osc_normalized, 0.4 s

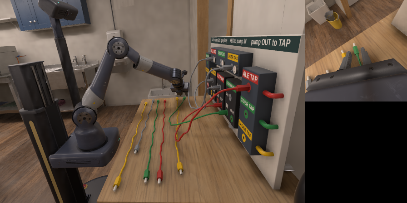R 582 326 46, 25 66 -70, 94 -35 1, 31. Base. Camera 490 -758 404, -10 94 -34, 99 7 -10

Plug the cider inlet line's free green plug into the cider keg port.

[0.024, 0.093, -0.156, 0.013, 0.012, 0.110, 0.44, 0.000, 0.000, 0.000]
